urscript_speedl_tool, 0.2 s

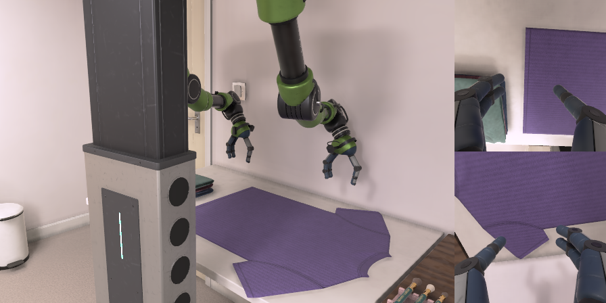R 409 420 1297, 0 100 0, -67 0 74, 81, tips 0 -49 146, 12 50 147, -12 50 147. L 59 421 1564, 0 100 0, 68 0 -73, 79, tips 0 47 146, 12 -50 147, -12 -50 147. Base. Camera 590, 0 25 97, 100 -1 0

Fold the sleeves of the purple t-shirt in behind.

speedl(in_tool([-0.028, -0.004, -0.006, -0.01, 0.00, -0.69]), a=5) # right
rq_move(119) # right
set_thumb([0.000, 0.066, -0.005]) # right
set_index([0.000, -0.043, 0.001]) # right
set_middle([0.000, -0.043, 0.001]) # right
speedl(in_tool([0.035, 0.006, -0.004, -0.01, -0.03, -0.72]), a=5) # left
rq_move(103) # left
set_thumb([0.000, 0.030, 0.001]) # left
set_index([0.000, -0.014, 0.000]) # left
set_middle([0.000, -0.014, 0.000]) # left
set_base([0.000, 0.000, 0.00])
